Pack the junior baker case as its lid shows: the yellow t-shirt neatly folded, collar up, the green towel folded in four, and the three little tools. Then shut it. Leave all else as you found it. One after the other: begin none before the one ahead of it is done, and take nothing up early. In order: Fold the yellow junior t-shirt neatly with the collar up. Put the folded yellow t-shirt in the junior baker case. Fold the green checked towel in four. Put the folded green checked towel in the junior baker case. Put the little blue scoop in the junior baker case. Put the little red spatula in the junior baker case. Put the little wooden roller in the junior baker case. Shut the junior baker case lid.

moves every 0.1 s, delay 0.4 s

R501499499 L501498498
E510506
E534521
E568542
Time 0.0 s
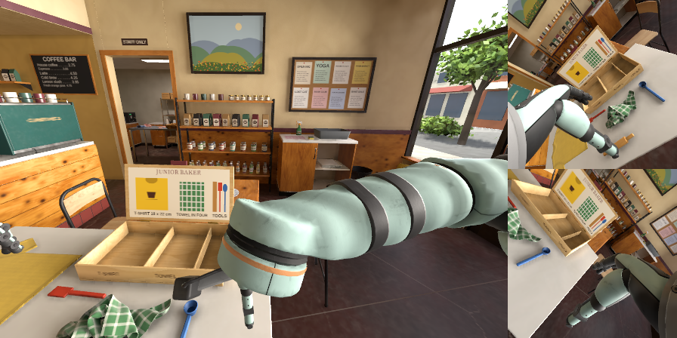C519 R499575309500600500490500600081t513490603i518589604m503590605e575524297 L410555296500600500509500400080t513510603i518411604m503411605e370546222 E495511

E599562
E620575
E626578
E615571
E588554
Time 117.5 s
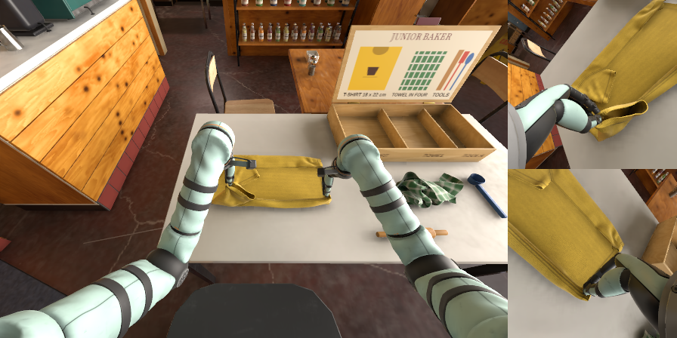C554 R558636326499589454500546589000t510535605i515539604m504542605e592611264 L483621326500594466503466406000t514463602i518453604m503455603e454616266 E500546

R499500506494500500500 L499505516496503498500e482484520
R500501506494500500500 L499508516496502498500e485484518
R500502505493500500500 L499509515495502498500e488484517
R499502504494500500500e497491513 L500510514496502498500e491484515
R500502504494500500500e499489512 L500509513496502498500e493484514
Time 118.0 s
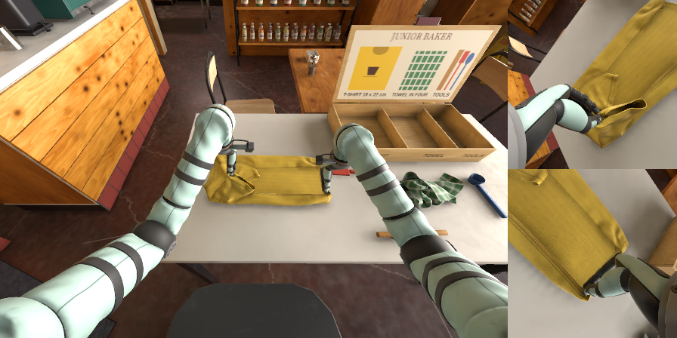C554 R558636329500582442500558582000t510535605i515539604m504542605e591607271 L483622335499590456497456410000t514463602i518453604m503455603e446608278 E500546

R501501503495500500500e499490511 L499508511496502499500e495484513
R500500503495500500500 L500508509497502499500e498487511
R500501502496500500500 L500507508498501499500e501489509
R499501502496500500500 L499507507498501499500e502489508
R500500502496500500500m500494497 L499506506498501499500e503489507
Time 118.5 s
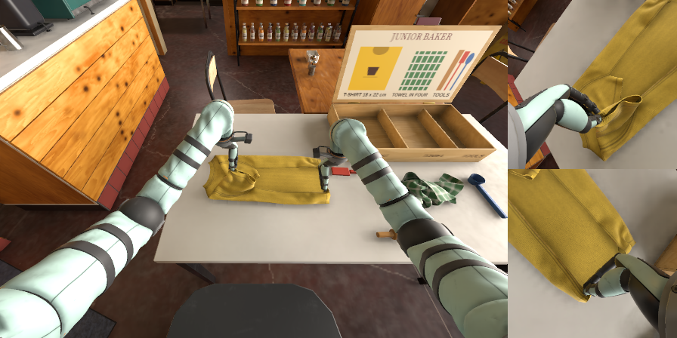C554 R558638332500573432500568573000t510535605i515539604m504542605e589602278 L483628343499585447493447415000t514463602i518453604m503455603e440599287 E500546

R500500502497500500500 L499505506498500499500e505491506
R500501501497500500500 L500505505498500499500
R499501501497500500500 L500505504498500499500
R499500501498500500500 L500503504498501500500
R500500500498500500500 L499503503498501500500
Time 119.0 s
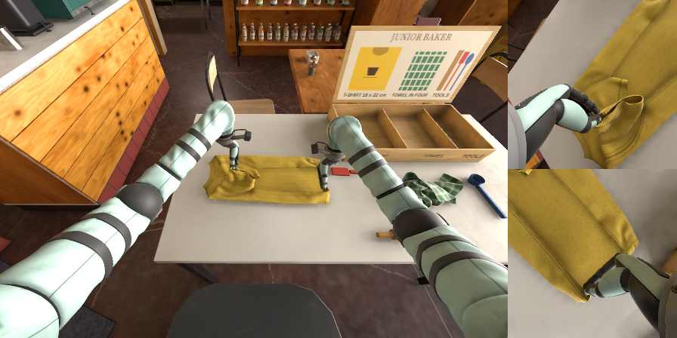C554 R559640334500567426500574567000t510535605i515539604m504542606e587600282 L483633348499582443490443419000t514463602i518453604m503455603e440593292 E500546

R500500500498500500500 L499503502
R500499500498500500500 L500502501499500499500
R500499500498500500500 L500503501
L499502501499501500500
R499499499499500500500 L499501501
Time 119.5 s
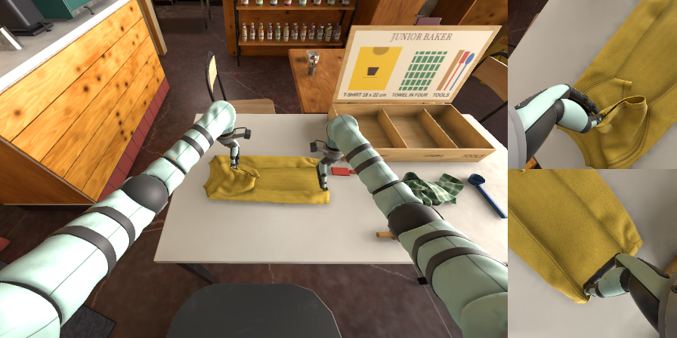C554 R559641335500563422500578563000t509535605i515539604m503542606e585598285 L483636351499579439489439421000t514463602i518453604m503455603e444589294 E500546

R499499499 L500500500500500500500
hold
L499498498
hold
hold
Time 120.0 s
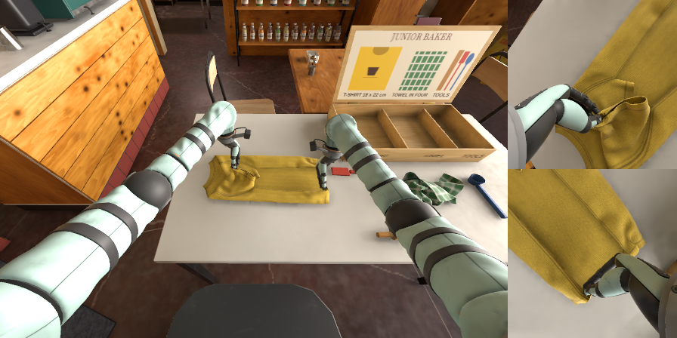C554 R559642335499561421500579561000t509535605i515539604m503542606e583597286 L483638352499578437488438423000t514463602i518453604m503455603e446587295 E500546

hold
R500498498
L499498498
L499498498499500500500
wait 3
R499498500 L499498500502500499500
R499498501 L500499502503500499500
R500498503 L500499503503501500500
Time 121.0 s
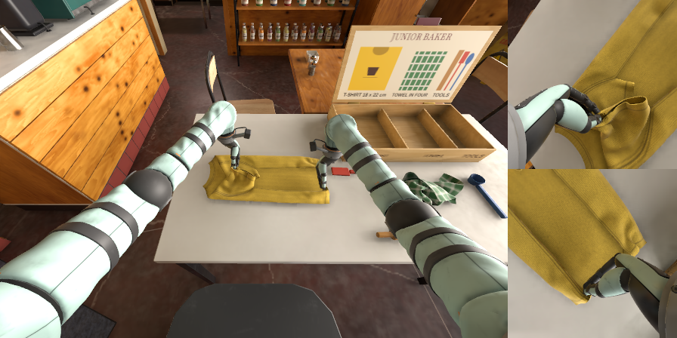C554 R559642335499561421500579561000t509535605i515539604m503542606e583597286 L483638352499577436488437423000t514463602i518453604m503455603e447586296 E500546

R500498505501500499500 L500499504504501500500
R500499506 L500500506505501499500
R500499506 L500500507506501498500
R500499507501500500500 L500500507507501498500
R500499507502500500500 L500501507507502499500
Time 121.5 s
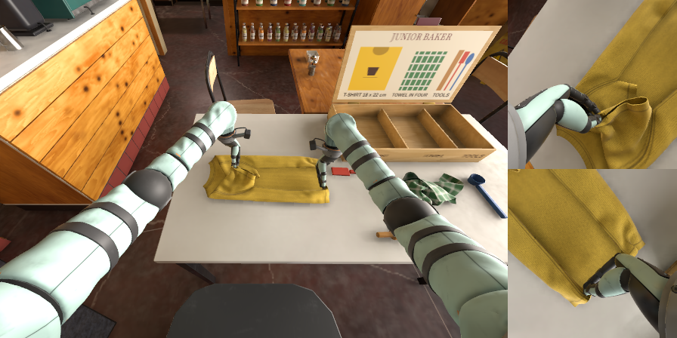C554 R559642337500561421500579561000t509535605i515539604m503542606e582596287 L483639354499580440487440421000t514463602i518453604m503455603e447586296 E500546

R500500506 L500501507507502499500
R500500505 L500501506506502498500
R500499504501500499500 L500501504505502498500
R500499503502500499500 L500500502505501499500
R500499502 L500500501504501499500
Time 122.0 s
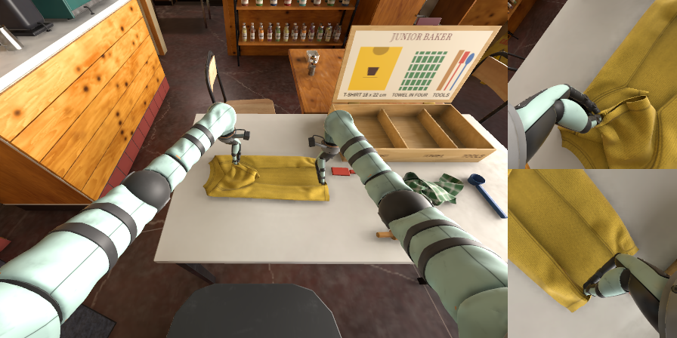C554 R559643341500562422500578562000t509535605i515539604m503542606e579594290 L483640359500586449483450415000t514463602i518453604m503455603e446587295 E500546

R500499501 L500499501503501499500
L499499500
hold
hold
hold
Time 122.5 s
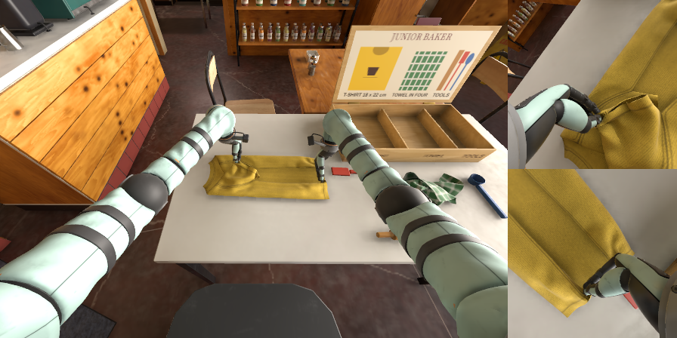C554 R559643344500563423501577563000t509535605i515539604m503542606e577592292 L484641362500590457480458411000t514463602i518453604m503455603e444588294 E500546

hold
R500498499 L500498499
R500498501501500501500 L500498500
R499498502 L500498501501500501500
R500498501501500500500 L500498501
L500498500501500500500
hold
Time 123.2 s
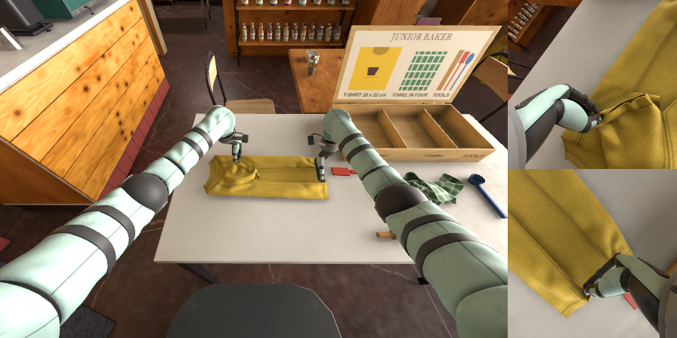C554 R559644345500564423501577564000t509535605i515539604m503542606e577592292 L484642363500591458480459411000t514463602i518453604m503455603e444588294 E500546

L499498498
hold
hold
hold
hold
Rt504510496i502497498m500499498 Lt500498499i500503499m500499500
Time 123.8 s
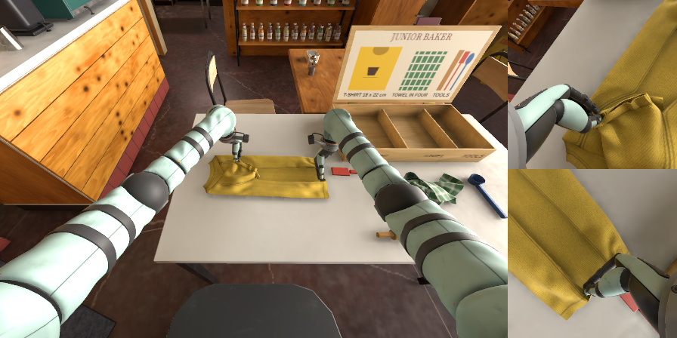C554 R559644346500564423500577564000t509535605i515539604m503542606e577591293 L484642363500591459480460411000t514463602i518453604m503455603e445588295 E500546

Rt504498499i502506501m500507500 Lt499506501i500497500m500494501
Rt503490500i501513502m500511500 Lt499512502i500493501m500491502
Rt502488500i501513502m500511500 Lt499513502i500493501
Ri501510500 Lt500509502
Rt500496500
Lt500501500
R499498499
hold
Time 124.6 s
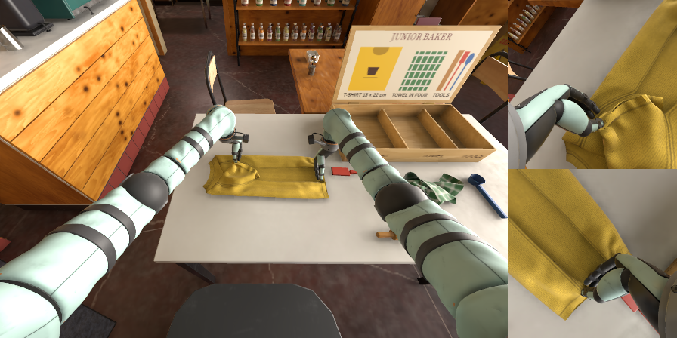C554 R559644346500564423500577564010t512528605i517550606m503552605e577591293 L484642363500591459480460411013t513472604i518447605m503447605e445588295 E500546

hold
hold
hold
hold
hold
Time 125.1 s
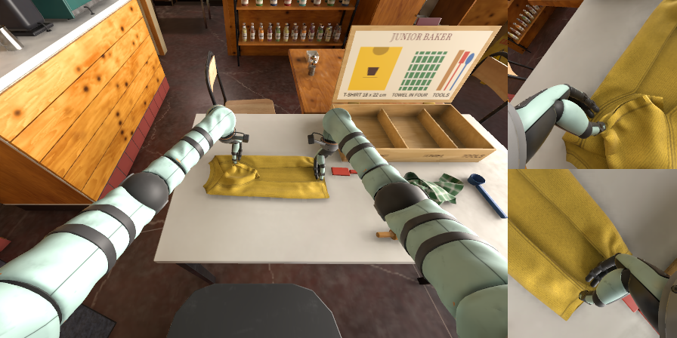C554 R559644346500564423500577564018t512524605i518554605m504554605e577591293 L484642363500591459480460411018t512476604i518445605m503446605e445588295 E500546

Rm501502500
hold
Rm500502501
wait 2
R500496500502500500500 L499498500501500500500
R500494503504500500500 L500497501502500500500
R500493505505500500500 L500496503503500500500
R500491506506500500500m500499499 L499495504504500500500
R500489506507499500500 L499494504505500500500
R499487504508498501500 L499492503506500499500
R499485502509497502500 L499490503507501499500
R500483502510495503500 L499488502507501499500
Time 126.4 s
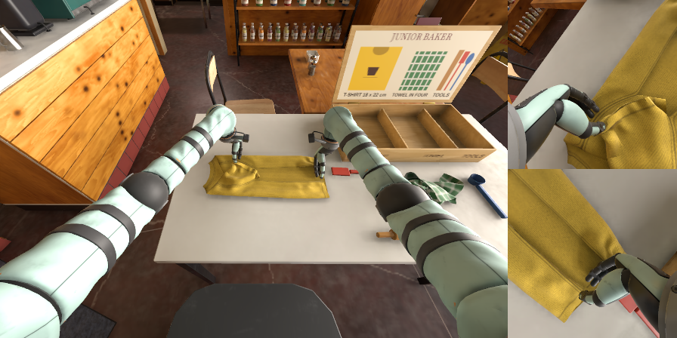C554 R559642348500568427500573568019t512524605i518554605m504556606e578591292 L484641365500592461480462410018t512476604i518445605m503446605e445587295 E500546

R500482501510495504500 L499485500505502499500
R500481501509495504500 L498483499504504499500
R501482500508495503500 L497482499503504499500
R500483499508496503500 L497482499503503499500
R500486499507496503500 L497483499503503499500
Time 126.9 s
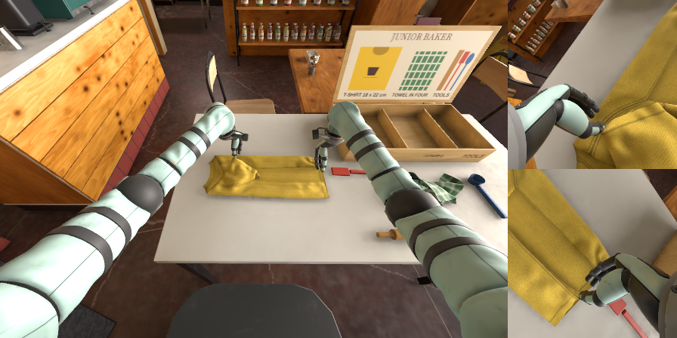C554 R559636351501579439494561579018t512524605i518554605m504555605e583593289 L484637368500596472479473406018t512476604i518445605m503446605e441589294 E500546

R500488499505497502500 L497485498502503499500
R500489498504498501500 L498487499
R500491498503498501500 L498490499501501500500
L498494499
R499497499 L499497498
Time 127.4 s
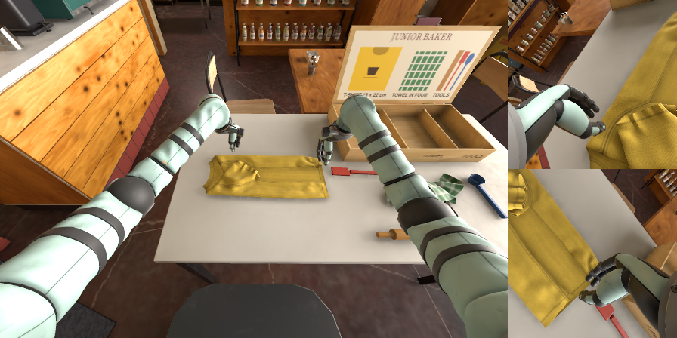C554 R560628353500588453483547587018t512524605i518554605m504555605e589594286 L482629368500598479472480406018t512476604i518445605m503446605e436590293 E500546

hold
hold
R498496497501498501500t500498499i500503500m500503500 L502497499500502499500t500503500i500497500m500497500
R495495496502496502500t500494499i500506500m500506500 L504495499501504499500t500506500i500494500m500494500
R494494496502495502500t500494500 L505494498502505499500
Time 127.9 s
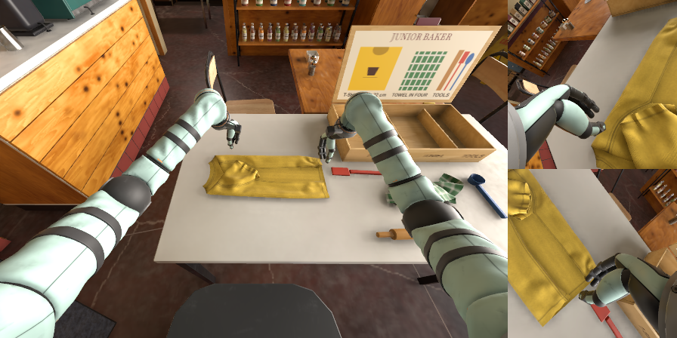C554 R560625352500590457480543588018t512524605i518554605m504555605e590595285 L482625368500598480470481406018t512476604i518445605m503446605e435589294 E500546

R494493495502494502500 L505494498502506499500
R493493495502494502500 L505494498501506499500
R492493495503493502500 L506493497501507499500
R491492494503492503500e496505499 L507492497502508499500
R489491493503491503500 L509491498502509499500
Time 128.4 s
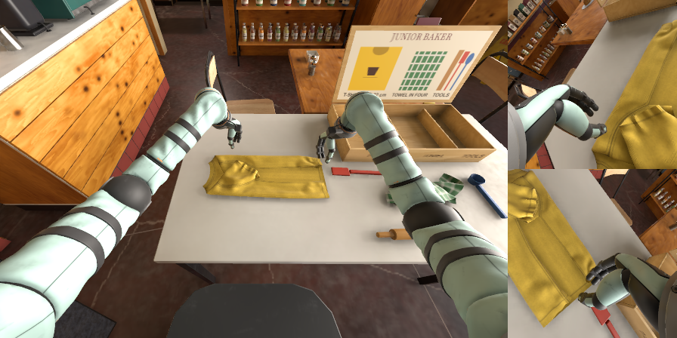C554 R558623352500591459475540588027t512520604i518559605m504559605e591595284 L483624368500598482465483408027t512481604i518441605m503441605e435589294 E500546

R488490493503490503500 L510491498502510499500
R488490492504489504500 L510490497503511498500
R487490491505488505500 L511490497503512498500
R485489491505487505500 L512490497503512498500
R484489491505485505500 L513490497503513498500
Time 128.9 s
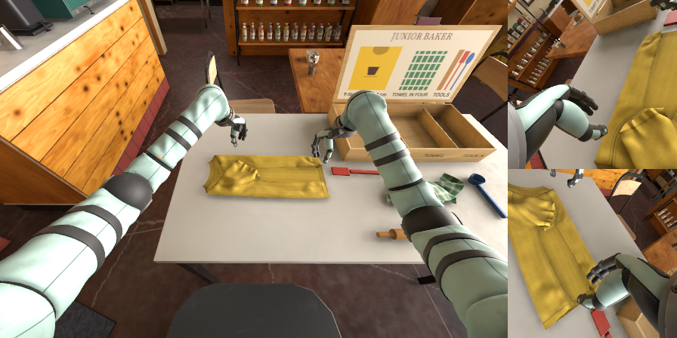C554 R554620349502593464460534585030t512518605i518560605m504561605e591597283 L488620368499599485452486413030t512482604i518439605m503440605e436588294 E500546

R483490490505485505500 L514490497504514498500
R482490489505485505500 L515490496504515498500
R482491489505484505500 L515491496503516498500
R482492490505484504500e490505501 L514492496502516498500
R482492490505483503500e489504502 L515491496502516499500
